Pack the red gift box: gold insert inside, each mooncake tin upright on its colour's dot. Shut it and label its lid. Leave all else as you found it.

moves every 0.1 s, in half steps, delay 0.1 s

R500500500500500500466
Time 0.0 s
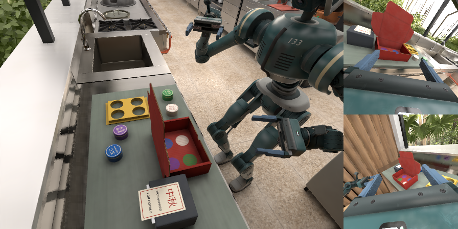C545 R531566429467507406406503533110e552628517 L571610343401507515513480597110e695630351

R500502500510502494500
R500504500524508488500
R500506500536512480500
R500508500542516476500
R500508502546516474500
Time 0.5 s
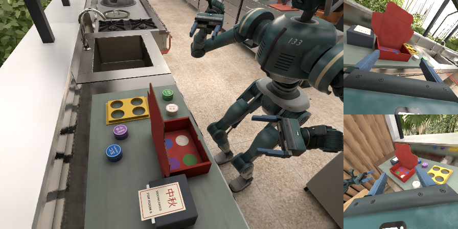C545 R531567429463532413409506541076e540614515 L571610343401507515513480597110e695630351

R502506504548516474500
R504504506550516474500e456382470
R504504506550518474500e468374482
R504504508548518474500e480382486
R506502508548516472500e490394478 Le500502500
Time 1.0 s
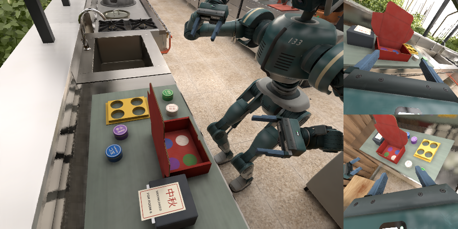C545 R532568430464574443418505558076e530583508 L571611343401507515513480597110e695630351

R506500508542514476500e498406476
R506498508536512480500e502424480
R504500506524508486500e502456486
hold
R500500500
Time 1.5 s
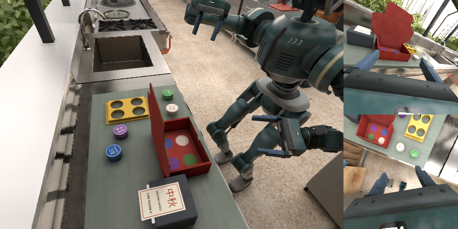C545 R533568431473591468424500565076e530568504 L571611343401507515513480597110e695630351

hold
hold
B504499505
B516496516
B532493532
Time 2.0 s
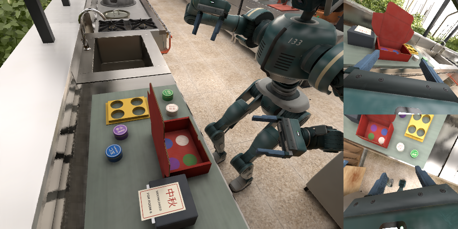C545 R532568429473591467423500564076e527568501 L571610342401507513511480597110e694630351

B545490545
B554489554
B557488557
B555489556
B547490548
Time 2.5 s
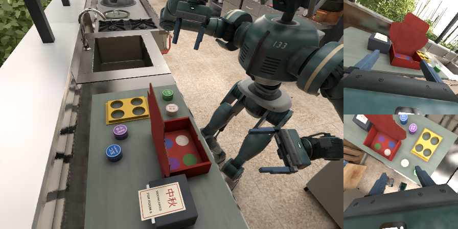C545 R510568402480591463412500548076e492568472 L565611323400507494493480598110e685630356

B535492535
B519496520
hold
hold
hold
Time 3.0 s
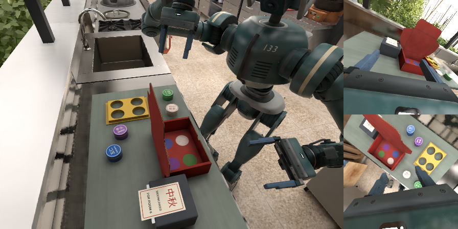C545 R505568390482591462409500542076e481568459 L565610316401507487486480597110e681630357

hold
hold
hold
R486516502500500500460e496504522
R470536502500500500460e494506542
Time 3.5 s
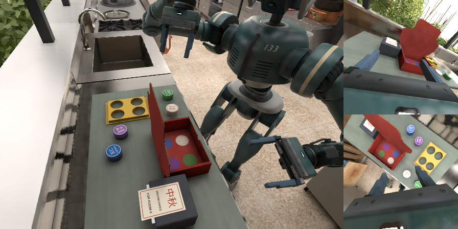C545 R504569391482591462409500542076e481568461 L565610316401507487486480597110e682630357

R452556504500500500460e494506564
R440568506500500500467e496506578
R432578508e498522570
R430582508
R428584506
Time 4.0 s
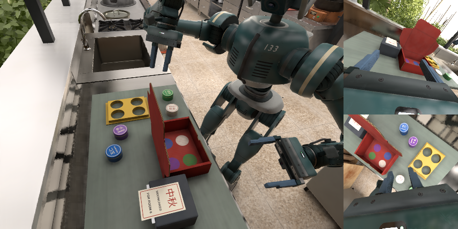C545 R488587392482591462409500542034e480573477 L564611316401507487486480597110e682630357

R428582506500502500500
R428578508502516498500
R430574512502534498500
R430572514502548498500
R430570516504554496500
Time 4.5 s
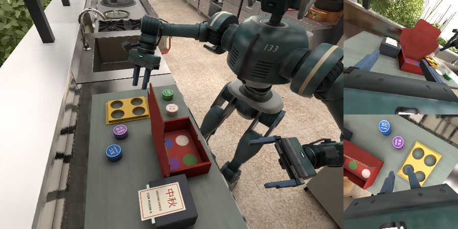C545 R469608394476592467420501560034e481582484 L564610316401507487486480597110e682630357

R430568516504556496500
R432568516504556496500
R434566516504554498500
R438562516504552498500
R450550512504542498500
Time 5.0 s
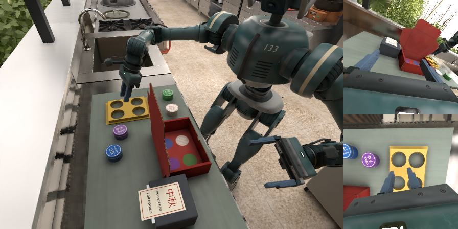C545 R451625398468594485459501591034e481588480 L564611316401507487486480597110e682630357

R464536510502530498500
R482518504
R494506502500504500500
hold
hold
hold
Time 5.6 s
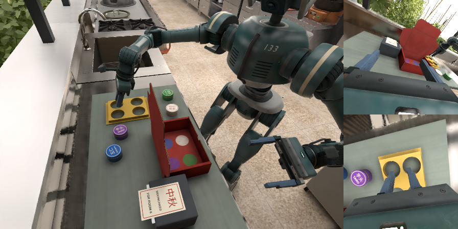C545 R446630400467594490472500596034e481590478 L564611316401507487486480597110e682630357

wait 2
R492512498500502500490
R486526498
R488534498500502500500
R492534500
R496532500
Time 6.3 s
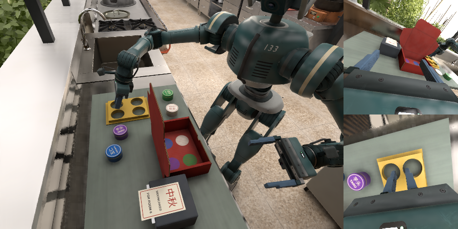C545 R444635399467594491473500596024e481592477 L564611316401507487486480597110e682630357

R500530500
R502518500
hold
hold
R498500500500500500482
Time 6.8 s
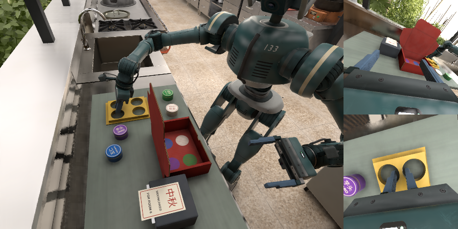C545 R444640399467594491473500596024e481593477 L564610316401507487486480597110e682630357

hold
R500500500
hold
hold
hold
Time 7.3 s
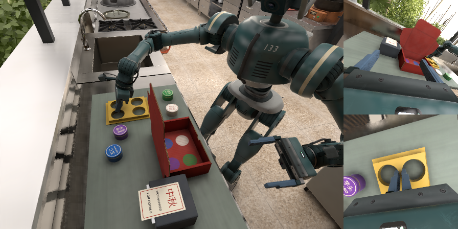C545 R443640399467594491473500596007e481593477 L564611316401507487486480597110e682630357

R500500500500500500497
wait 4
R500478500
R502456500
R512440506500494500500
R528442516500488500500
R552444528500478500500e502472550
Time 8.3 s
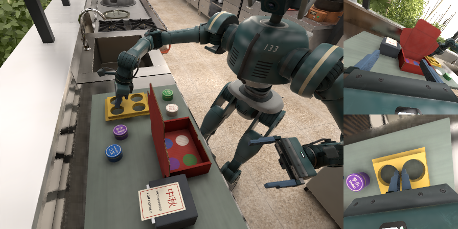C545 R445631400467594490470500596007e481590480 L564611316401507487486480597110e682630357

R574452540500468500500
R590456542500462500500
R598460534500458498500
R604464514502456498500
R606470496502456498500
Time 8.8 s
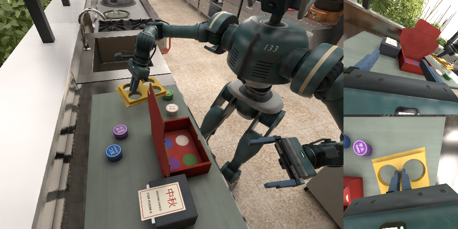C545 R466619409472594480442500582007e483585494 L564610316401507487486480597110e681630357

R608478476500458498500
R606484462500458498500
R604486452500460498500
R602488448500460498500
R598490442500460498500e488492424
